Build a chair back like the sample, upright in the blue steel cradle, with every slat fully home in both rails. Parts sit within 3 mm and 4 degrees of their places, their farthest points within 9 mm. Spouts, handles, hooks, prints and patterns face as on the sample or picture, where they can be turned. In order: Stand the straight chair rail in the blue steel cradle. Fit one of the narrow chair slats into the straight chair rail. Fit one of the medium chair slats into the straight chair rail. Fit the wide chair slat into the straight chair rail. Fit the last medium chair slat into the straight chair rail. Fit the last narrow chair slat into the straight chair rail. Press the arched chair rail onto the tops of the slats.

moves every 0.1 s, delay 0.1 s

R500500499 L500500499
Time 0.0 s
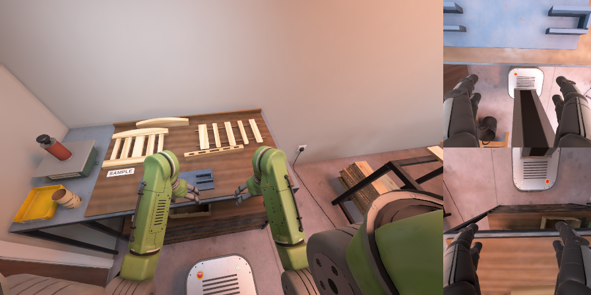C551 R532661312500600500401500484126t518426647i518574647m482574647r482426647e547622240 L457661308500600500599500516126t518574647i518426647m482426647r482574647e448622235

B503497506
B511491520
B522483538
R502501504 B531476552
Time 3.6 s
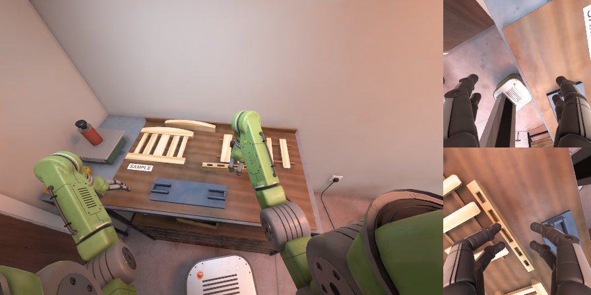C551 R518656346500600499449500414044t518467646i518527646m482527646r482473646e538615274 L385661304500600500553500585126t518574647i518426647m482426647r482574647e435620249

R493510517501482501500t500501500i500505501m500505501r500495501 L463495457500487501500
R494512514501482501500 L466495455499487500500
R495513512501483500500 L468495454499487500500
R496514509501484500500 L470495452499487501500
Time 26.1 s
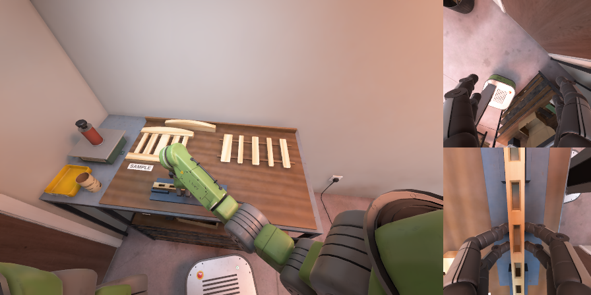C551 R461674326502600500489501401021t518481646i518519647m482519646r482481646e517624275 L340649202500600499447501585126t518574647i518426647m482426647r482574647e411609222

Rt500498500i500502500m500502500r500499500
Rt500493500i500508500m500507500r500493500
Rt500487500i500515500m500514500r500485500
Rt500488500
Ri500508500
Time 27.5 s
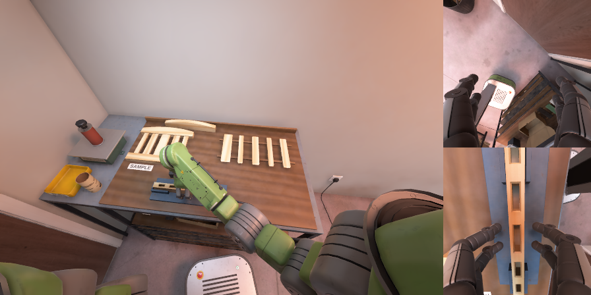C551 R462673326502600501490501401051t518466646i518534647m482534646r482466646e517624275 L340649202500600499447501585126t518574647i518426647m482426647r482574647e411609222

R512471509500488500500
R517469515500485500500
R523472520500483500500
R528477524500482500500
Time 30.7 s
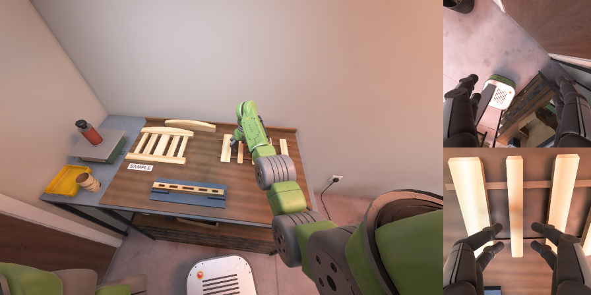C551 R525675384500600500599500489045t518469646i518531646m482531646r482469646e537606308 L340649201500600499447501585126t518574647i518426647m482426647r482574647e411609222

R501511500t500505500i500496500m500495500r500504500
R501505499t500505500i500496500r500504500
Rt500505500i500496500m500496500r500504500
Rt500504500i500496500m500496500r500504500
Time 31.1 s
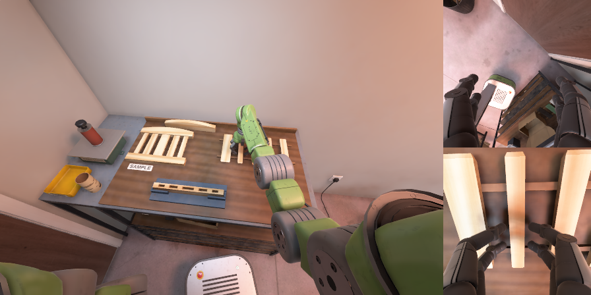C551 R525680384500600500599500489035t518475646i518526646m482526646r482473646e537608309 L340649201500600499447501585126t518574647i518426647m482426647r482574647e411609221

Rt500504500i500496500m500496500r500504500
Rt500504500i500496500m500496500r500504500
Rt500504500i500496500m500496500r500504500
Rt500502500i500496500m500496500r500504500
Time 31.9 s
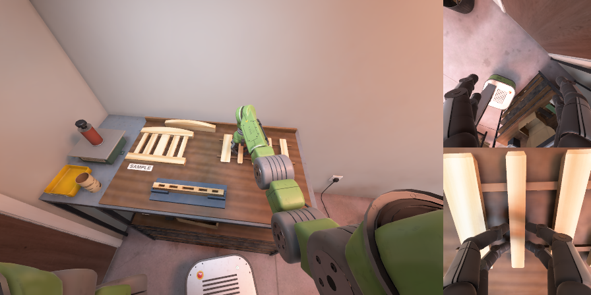C551 R525680385500600501599500489025t518480647i518521647m482521647r482480646e537608308 L340649201500600499447501585126t518574647i518426647m482426647r482574647e411609222

R491479491509500499500t500533481i500456472m500456472r500543472
R484473486512500499500r500542473
R477469480515500498500t500531482i500457473m500458473r500541474
R470468475518500498500e493512452
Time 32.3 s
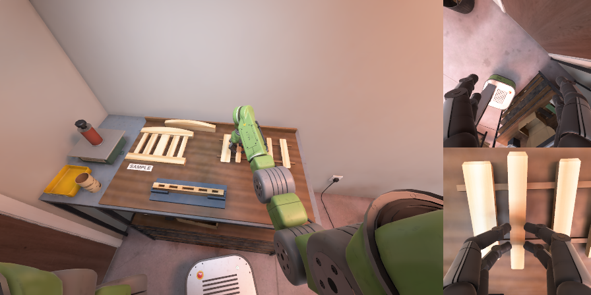C551 R520672382501599513599500489019t518484646i518519646m482518645r482483645e536612298 L340649201500600499447501585126t518574647i518426647m482426647r482574647e410609221

R465470472519500498500e494512451
R463472471519500498500e495512455
R462477470518500498500e497512459
R460479470518500498500
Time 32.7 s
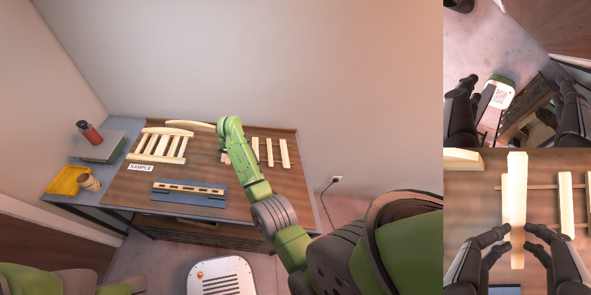C551 R506660372504592540599500489019t518484646i518519646m482518645r482483645e533618278 L340649202500600499447501585126t518574647i518426647m482426647r482574647e411609222

R460481470519500497500
R459482469519500498500
R458485469519500498500
R458487470519500498500
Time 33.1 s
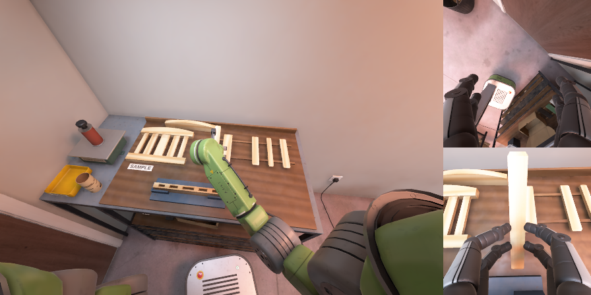C551 R488650359507577564599500489019t518484646i518519646m482518645r482483645e533622263 L340649202500600499447501585126t518574647i518426647m482426647r482574647e411609222

R457488470519500498500
R456490471518500498500
R455493472518499498500
R455494473519499498500
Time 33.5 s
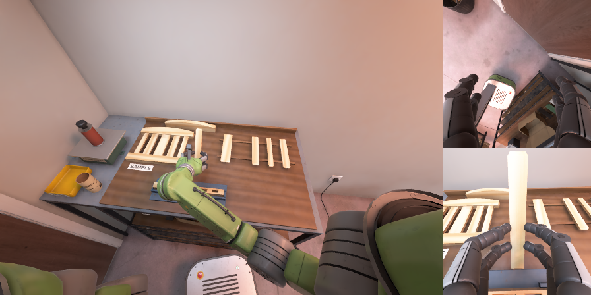C551 R469644347510556582599499488019t518484646i518519646m482518645r482483645e529625258 L340649202500600499447501585126t518574647i518426647m482426647r482574647e411609222

R455496473519500498500
R455499474519500498500
R455504477519500498500
R458509480519499498500
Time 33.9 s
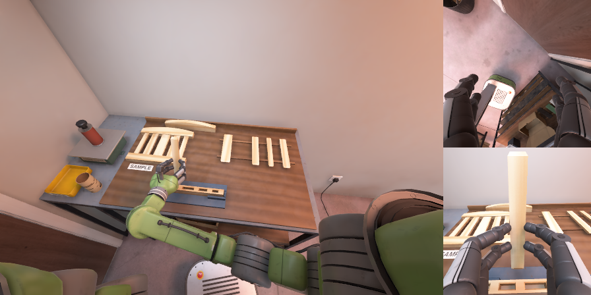C551 R450642336511530595599499488019t518484646i518519646m482518645r482483645e517626256 L340649202500600499447501585126t518574647i518426647m482426647r482574647e411609222

R464513483517499498500
R473516488514499498500
R483514493510499499500
R491510497506499499500
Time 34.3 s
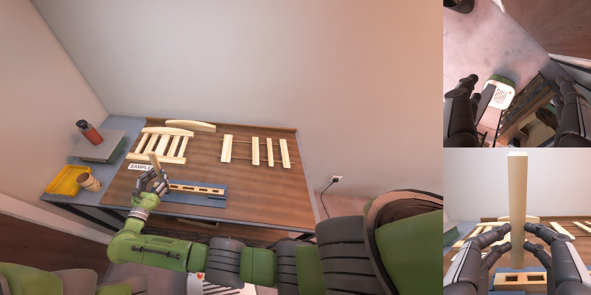C551 R434647328512505599599499488019t518484646i518519646m482518645r482483645e501625255 L340649202500600499447501585126t518574647i518426647m482426647r482574647e412609222

R497505499
hold
hold
hold
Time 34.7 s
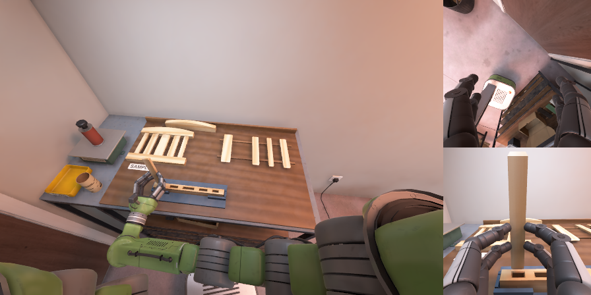C551 R431650328511499599599499489019t518484646i518519646m482518645r482483645e496625255 L340649202500600499447501585126t518574647i518426647m482426647r482574647e412609222

hold
R501500499
R501502499
R501506498501501499500
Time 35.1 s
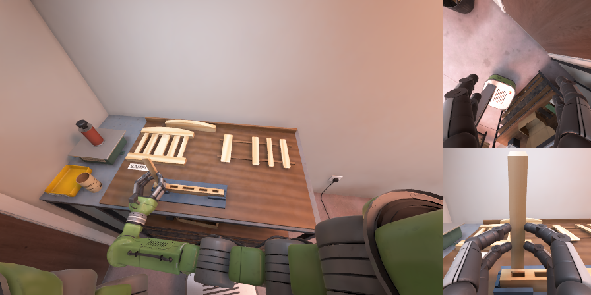C551 R431650327511500599599499489019t518484646i518519646m482518645r482483645e496625255 L340649202500600500447501585126t518574647i518426647m482426647r482574647e411609222

R501508498
R500508499500500499500
R500509499
R501511500
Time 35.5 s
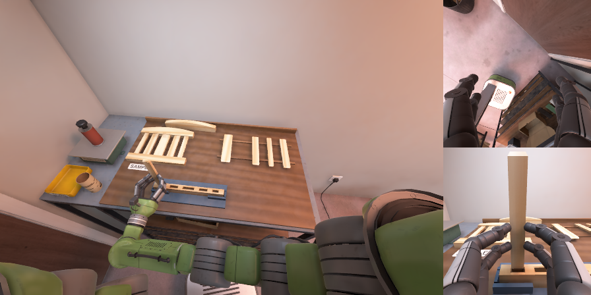C551 R430653327512499599599497488019t518484646i518519646m482518645r482483645e494624255 L340649202500600500447501585126t518574647i518426647m482426647r482574647e411609222

R502513500
R502515500
R503519500t500530483i500456472m500457473r500540476
R503520501498500500500
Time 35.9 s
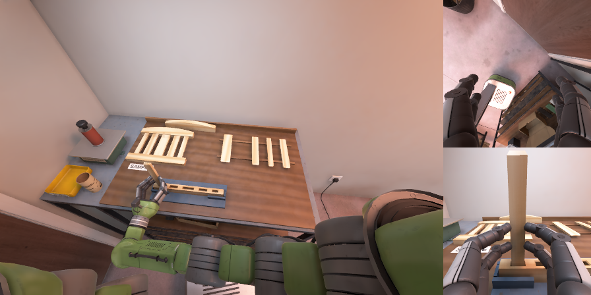C551 R430658327512498599599498488019t519484645i518519646m482518646r482483645e491624256 L340649202500600500447500585126t518574647i518426647m482426647r482574647e411609223

R503515501
R503512501i500457473r500540475
R503510501
R503505501
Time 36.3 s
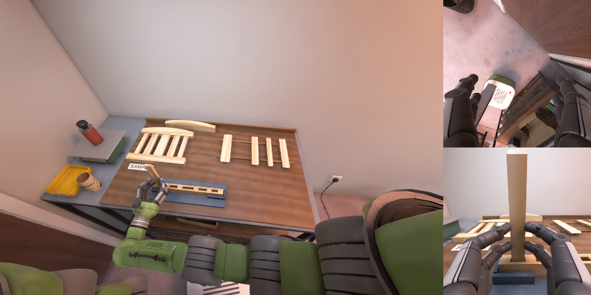C551 R429660328511498599599498488019t519484645i518519646m482518646r482483645e488623257 L340649202500600500447500585126t518574647i518426647m482426647r482574647e410609223

R503502501499500499500
R502500500
hold
R502500500
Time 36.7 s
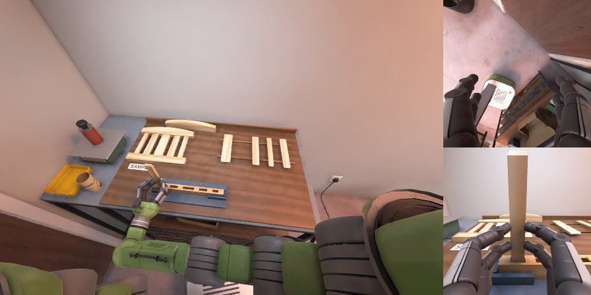C551 R430659327512498599599497488019t519484645i518519646m482518646r482483645e491624256 L340649202500600500447501585126t518574647i518426647m482426647r482574647e411609222

R502500499500500500500
hold
hold
Rt500516493i500476490m500476490r500523490
R502501500t500499500i500499500m500499500r500501500
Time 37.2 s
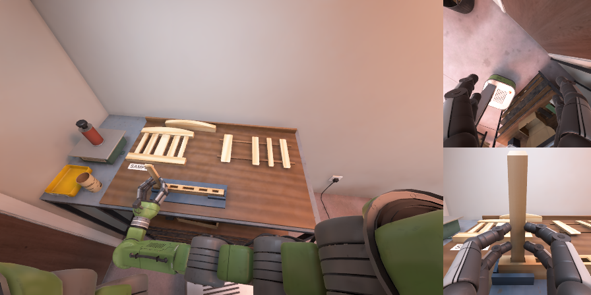C551 R430659327511498599599497488019t519484646i518519646m482518646r482483645e491624256 L340649202500600500447501585126t518574647i518426647m482426647r482574647e411609222

Ri500501500m500501500r500499500
Rt500499500i500501500m500501500r500499500
Rt500499500i500501500m500501500r500499500
R501500499t500498500i500502500m500502500r500499500
R501500494t500497500i500503500m500503500r500497500
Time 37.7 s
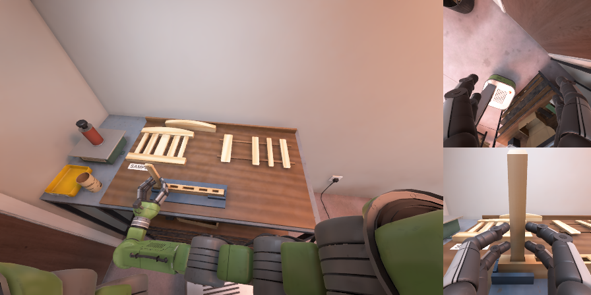C551 R430660327512498599599497488025t519481646i518522646m482521646r482480646e491624256 L340649202500600500447501585126t518574647i518426647m482426647r482574647e411609222

R500499489r500498499
R500499486t500497500i500501500r500498500
R500499486i500501500m500501500r500498500
R500499490t500498500m500501500r500498501
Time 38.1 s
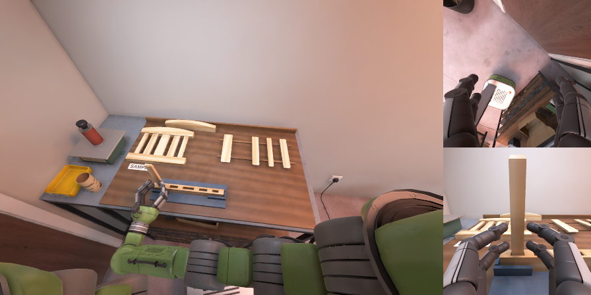C551 R430660322511498599599497489031t519477646i518524646m482524646r482478646e490624254 L340649202500600499447501585126t518574647i518426647m482426647r482574647e411609222

Rm500501500r500498501
Rt500499500
Rm500501500
Rr500499500
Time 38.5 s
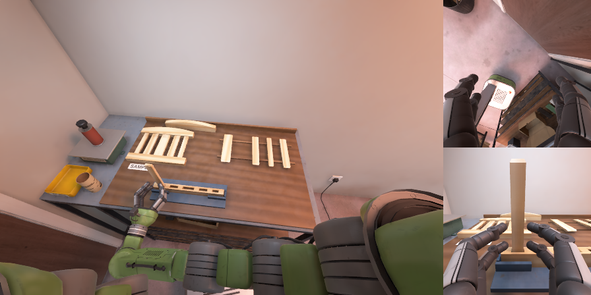C551 R430660321511498599599497489033t519476646i518525646m482524646r482476647e490624253 L340649202500600500447501585126t518574647i518426647m482426647r482574647e411609222

hold
R502499500
hold
hold
R502499500
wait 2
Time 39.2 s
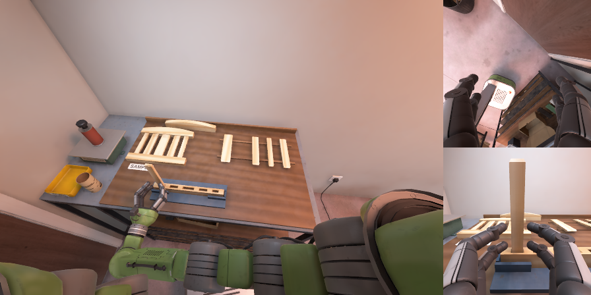C551 R430660321512498599599497488033t519475646i518525646m482525646r482475647e490624253 L340649202500600500447501585126t518574647i518426647m482426647r482574647e411609222

R507499498499500500500t500494500i500506500m500506500r500494500
R514499495497500501500t500488500i500512500m500512500r500488500
R526499491494500501500t500487500i500513500m500513500r500487500
R537498489492500501500
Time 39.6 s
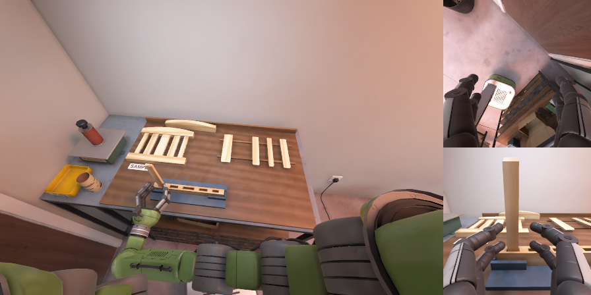C551 R434660320511502599599497489049t519467646i518532647m482532647r482468647e495626252 L341649202500600500447501585126t518574647i518426647m482426647r482574647e412609222

R547498492489501502500
R552498497486501502500
R553499507484501502500
R551499517483501502500
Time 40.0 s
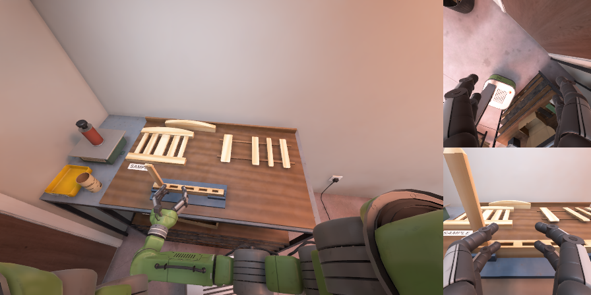C551 R453660317511521597599498490061t519461646i518538646m482539646r482461647e519632251 L340649202500600500447501585126t518574647i518426647m482426647r482574647e411609222

R547499527482501502500
R544499533482501502500
R542499537482501502500
R541499539482501502500
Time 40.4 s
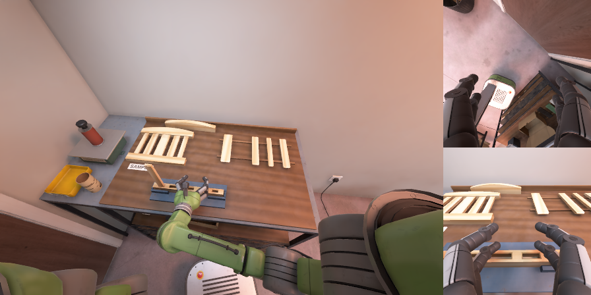C551 R473660329510547588599498490061t519461646i518538646m482539646r482461647e538631251 L340649202500600500447501585126t518574647i518426647m482426647r482574647e411609222

R541498539482501502500
R541498539482500503500
R541499539482500503500
R542499538482501502500
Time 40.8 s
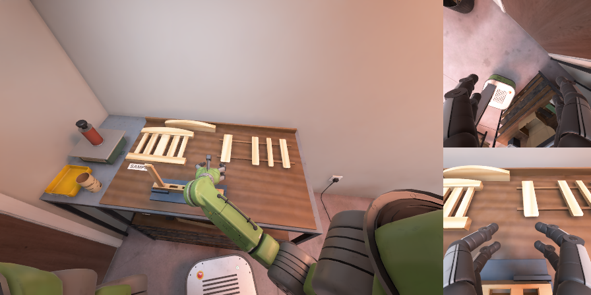C551 R490660346508569572599499490061t519461646i518538646m482539646r482461647e543628251 L340649202500600500447501585126t518574647i518426647m482426647r482574647e411609222

R543499537482501502500
R544499536482500502500
R545498534482500502500
R547498533482500502500
